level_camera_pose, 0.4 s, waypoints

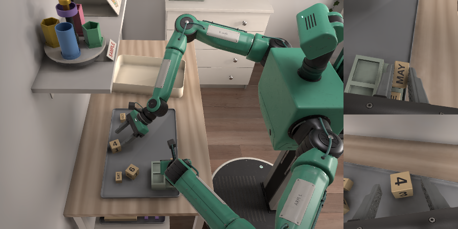R -183 987 744, -74 58 -34, -42 0 91, 66. L 41 972 613, -4 75 66, 100 0 6, 23. Base. Camera 1060, 3 75 67, 100 -4 0
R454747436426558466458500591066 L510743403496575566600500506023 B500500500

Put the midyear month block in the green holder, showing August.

R454747436426558467459500591066 L510750403495575566600500506000
